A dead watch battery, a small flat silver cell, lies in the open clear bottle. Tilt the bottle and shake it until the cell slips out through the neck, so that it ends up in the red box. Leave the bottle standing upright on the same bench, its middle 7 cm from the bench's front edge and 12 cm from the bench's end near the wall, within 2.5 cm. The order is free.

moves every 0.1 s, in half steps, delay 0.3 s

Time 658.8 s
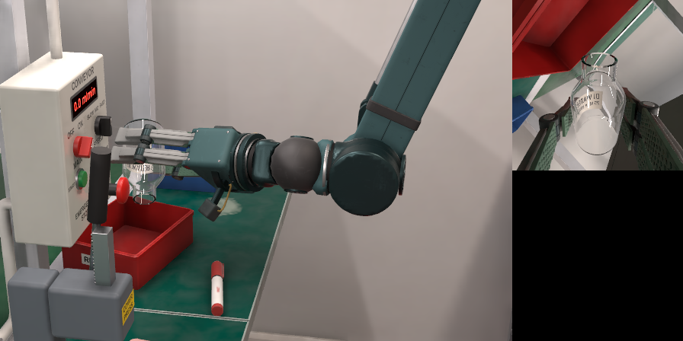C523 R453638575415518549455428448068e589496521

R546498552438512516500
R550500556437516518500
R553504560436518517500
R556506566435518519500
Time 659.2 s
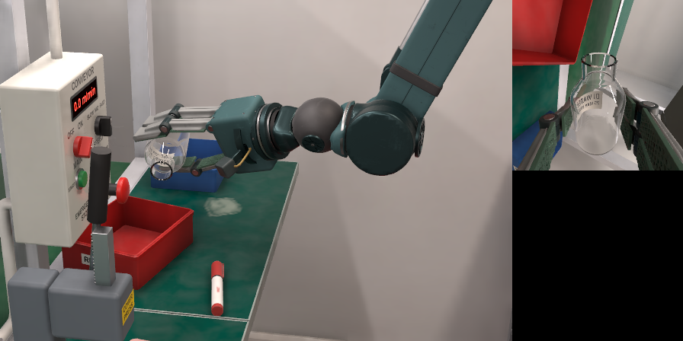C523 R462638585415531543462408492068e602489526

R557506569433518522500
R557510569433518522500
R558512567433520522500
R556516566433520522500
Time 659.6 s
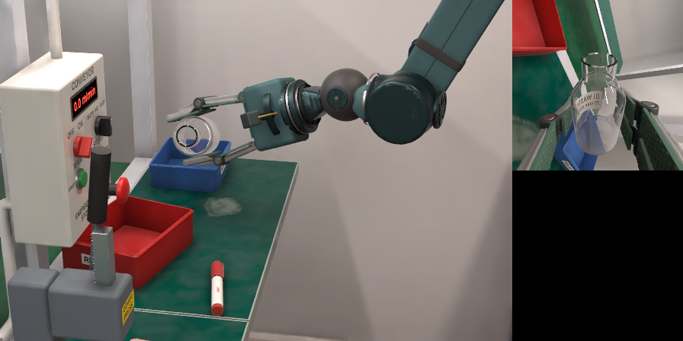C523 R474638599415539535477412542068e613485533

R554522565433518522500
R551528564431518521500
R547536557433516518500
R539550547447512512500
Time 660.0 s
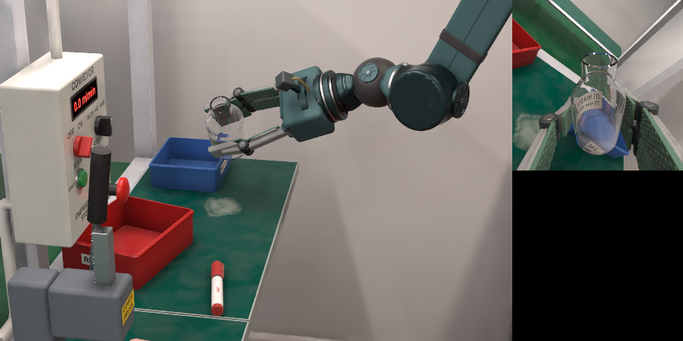C523 R487641614412540526500445584068e617487544

R527560536466506505500
R515558519482504500500
R505548507
R500530500
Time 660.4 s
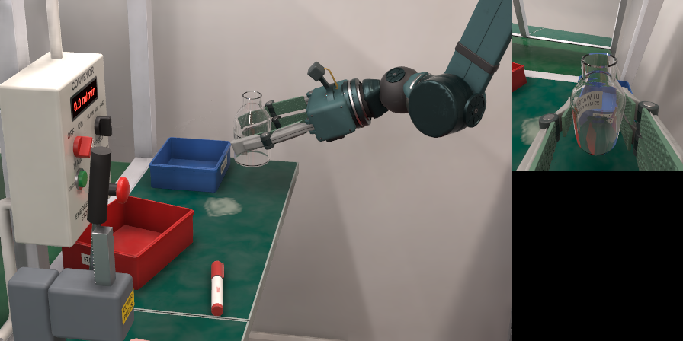C523 R497649627408536517516492598068e616494561

R498516499
R501506498
hold
R500500500
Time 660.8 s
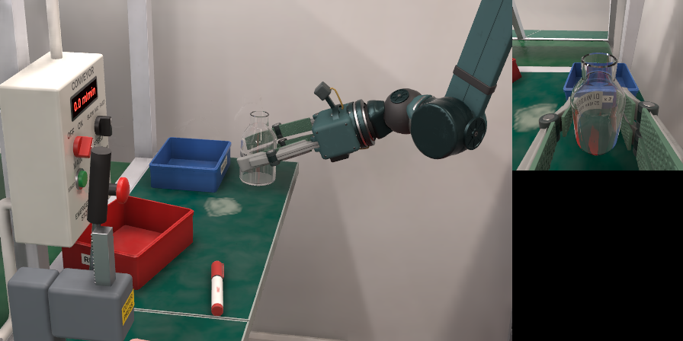C523 R499660630408536516517500598068e611501570

hold
R500502500500500500522
hold
hold
hold
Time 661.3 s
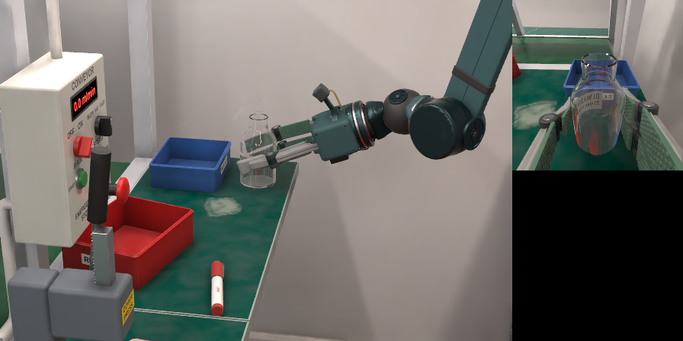C523 R499661629409538516517500598068e611501569

hold
hold
R502498501500500500516
R512494499499500497500
R525488495499500493513
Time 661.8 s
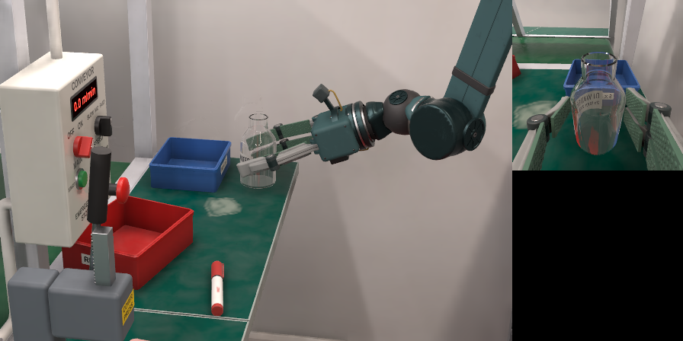C523 R499661629409538516517500598090e611501570

R542476492496500485500
R552468490496500476505
R555462489496500471500
R549460491495500470500
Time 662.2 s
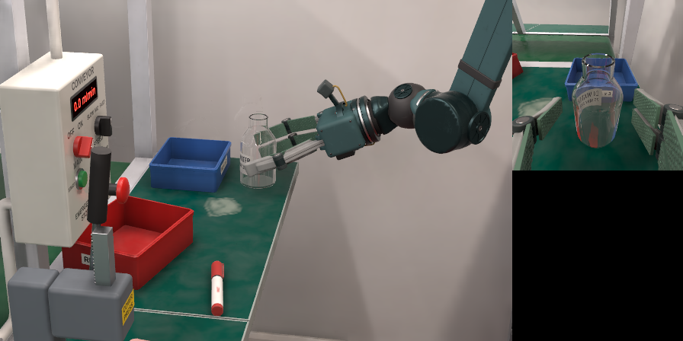C523 R503659629410541516517500598115e614498568

R546458494495500470500
R541456494495502470500
R535456493496502471500
R528460494497500474500
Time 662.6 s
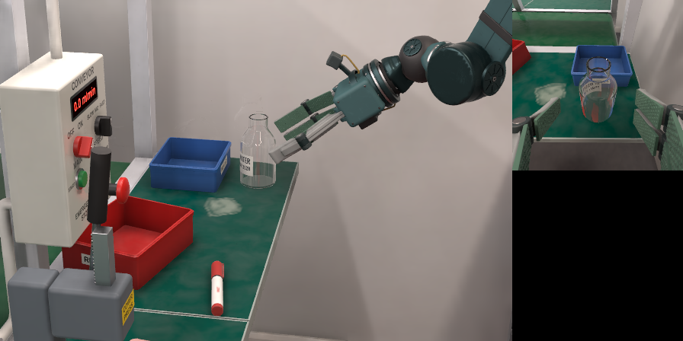C523 R515650627422561513516500599120e630485551

R520470496498500481500
R511482496498502490500
R504492497500502496500
hold
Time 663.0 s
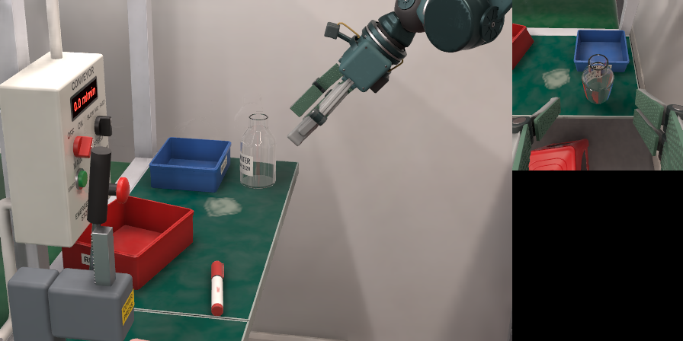C523 R523641626437577510516500599120e643476536

hold
hold
hold
hold
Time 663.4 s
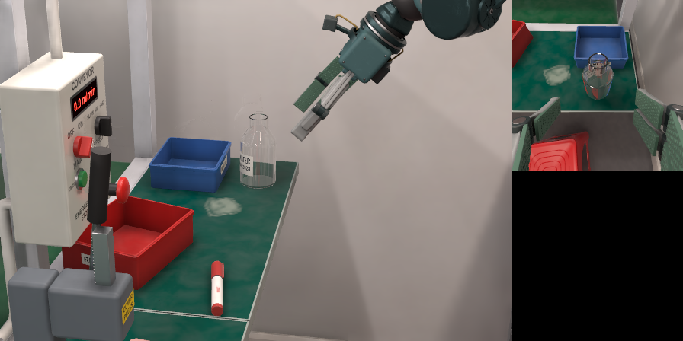C523 R524639625440579511517500598120e645475532

hold
hold
hold
hold
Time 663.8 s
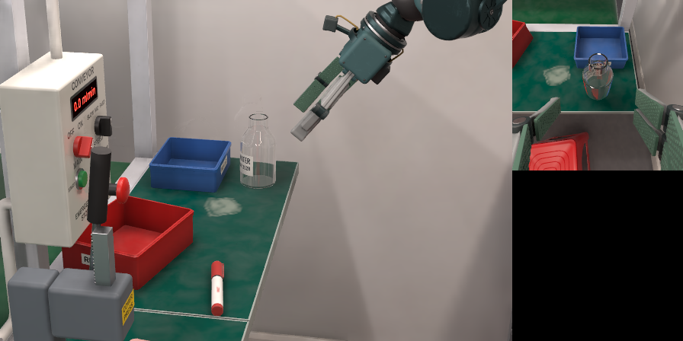C523 R524639625440579511517500598120e645475532

hold
hold
hold
hold
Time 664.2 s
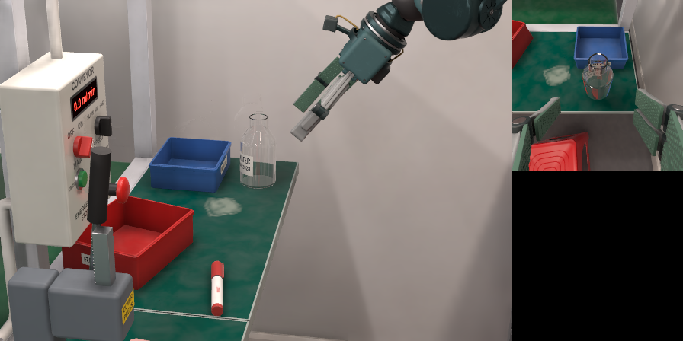C523 R524639625440579511517500598120e645475532

done
